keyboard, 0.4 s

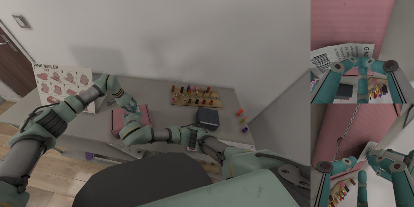R -120 547 375, -16 64 75, -14 -77 63, 26, tips 0 -21 146, 18 11 147, -18 11 147. L -138 576 460, 34 94 8, -65 17 74, 0, tips 0 6 145, 4 -4 146, -7 -2 147. Base. Head -13 49. Camera 666, 0 75 66, 100 0 0

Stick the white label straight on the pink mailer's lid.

R> s2 x1 L> z14
